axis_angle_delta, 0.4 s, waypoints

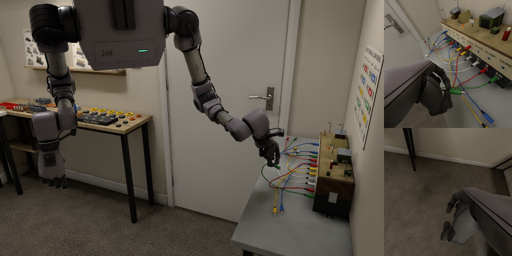R 89 -279 137, -48 -3 -87, 87 1 -48, 10, tips 15 29 108, 22 64 110, 5 43 74, -11 40 66, -27 38 59. L 313 473 124, 27 0 -96, 57 -80 16, 0, tips 14 -38 108, 21 -51 110, 5 -45 62, -12 -43 56, -28 -40 51. Base. Camera 1051 -176 646, -86 36 -35, 40 92 -3

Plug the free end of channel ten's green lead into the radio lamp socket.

right position: 0.0 0.0 0.0; rotation: -0.92 0.23 0.31 0.1; gripper: 1.1; thumb: 0.0 0.0 0.0; index: 0.0 0.0 0.0; middle: 0.0 0.0 0.0; ring: 0.0 0.0 0.0; little: 0.0 0.0 0.0
left position: -1.9 7.4 -0.7; rotation: -0.08 0.20 0.98 25.9; gripper: 0.0; thumb: 0.3 -0.8 -0.4; index: -0.1 0.9 -0.6; middle: 0.0 0.0 0.0; ring: 0.0 0.0 0.0; little: 0.0 0.0 0.0
base: 0.0 0.0 0.0
